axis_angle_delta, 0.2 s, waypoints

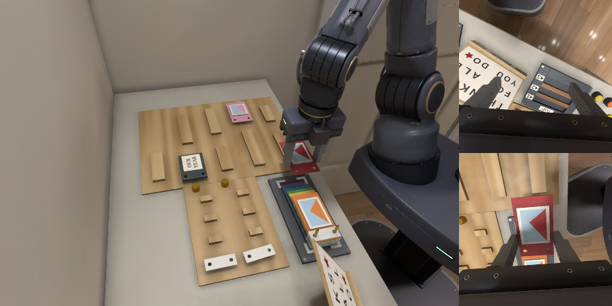R 345 -230 81, 0 0 -100, -93 37 0, 57. L 460 183 196, 0 0 -100, 0 100 0, 110. Base. Camera 747 60 551, -42 -58 -70, -83 56 3

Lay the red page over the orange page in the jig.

right position: 2.7 5.4 0.2; rotation: 0.42 -0.21 0.89 0.5; gripper: 5.2
left position: 0.0 0.0 0.0
base: 0.0 0.0 0.0
